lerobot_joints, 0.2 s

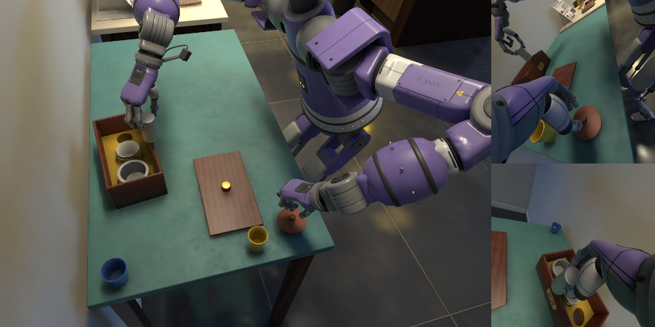R joints 121 32 -93 110 -112 60 -135, 509 17 193, 1 0 -100, 77 64 1, 37, tips 15 21 124, 24 73 125, 6 73 125, -10 42 56. L joints 82 120 -95 134 125 -37 -82, 215 336 71, 0 0 -100, -42 91 0, 28, tips 15 -26 124, 24 -68 125, 7 -69 125, -10 -40 66. Torso joints 427. Base. Camera 537 707 820, -26 -57 -77, -93 37 4
{"right_j1.pos": 121.0, "right_j2.pos": 32.4, "right_j3.pos": -92.5, "right_j4.pos": 109.6, "right_j5.pos": -111.6, "right_j6.pos": 60.2, "right_j7.pos": -135.4, "right_grip.pos": 38, "right_thumb_x.pos": 15.1, "right_thumb_y.pos": 21.0, "right_thumb_z.pos": 124.2, "right_index_x.pos": 23.7, "right_index_y.pos": 72.9, "right_index_z.pos": 125.2, "right_middle_x.pos": 6.4, "right_middle_y.pos": 73.0, "right_middle_z.pos": 124.9, "right_ring_x.pos": -10.1, "right_ring_y.pos": 42.2, "right_ring_z.pos": 56.4, "left_j1.pos": 82.5, "left_j2.pos": 119.7, "left_j3.pos": -94.6, "left_j4.pos": 133.6, "left_j5.pos": 124.5, "left_j6.pos": -37.1, "left_j7.pos": -82.2, "left_grip.pos": 29, "left_thumb_x.pos": 15.3, "left_thumb_y.pos": -25.7, "left_thumb_z.pos": 124.3, "left_index_x.pos": 23.6, "left_index_y.pos": -68.0, "left_index_z.pos": 125.3, "left_middle_x.pos": 6.5, "left_middle_y.pos": -68.5, "left_middle_z.pos": 125.0, "left_ring_x.pos": -9.8, "left_ring_y.pos": -40.2, "left_ring_z.pos": 66.4, "t1.pos": 427.2, "forward.pos": 0.0, "left.pos": 0.0, "turn_left.pos": 0.0}

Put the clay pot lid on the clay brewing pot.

{"right_j1.pos": 120.7, "right_j2.pos": 36.7, "right_j3.pos": -92.7, "right_j4.pos": 107.4, "right_j5.pos": -112.8, "right_j6.pos": 61.1, "right_j7.pos": -133.8, "right_grip.pos": 23, "right_thumb_x.pos": 16.0, "right_thumb_y.pos": 36.5, "right_thumb_z.pos": 120.7, "right_index_x.pos": 22.6, "right_index_y.pos": 64.6, "right_index_z.pos": 124.1, "right_middle_x.pos": 6.3, "right_middle_y.pos": 65.5, "right_middle_z.pos": 122.5, "right_ring_x.pos": -10.1, "right_ring_y.pos": 41.8, "right_ring_z.pos": 56.7, "left_j1.pos": 82.5, "left_j2.pos": 119.7, "left_j3.pos": -94.6, "left_j4.pos": 133.7, "left_j5.pos": 124.5, "left_j6.pos": -37.1, "left_j7.pos": -82.1, "left_grip.pos": 29, "left_thumb_x.pos": 15.2, "left_thumb_y.pos": -25.9, "left_thumb_z.pos": 124.3, "left_index_x.pos": 23.6, "left_index_y.pos": -68.1, "left_index_z.pos": 125.3, "left_middle_x.pos": 6.5, "left_middle_y.pos": -68.6, "left_middle_z.pos": 125.0, "left_ring_x.pos": -9.8, "left_ring_y.pos": -40.2, "left_ring_z.pos": 66.7, "t1.pos": 427.2, "forward.pos": -0.2, "left.pos": 0.2, "turn_left.pos": 0.0}
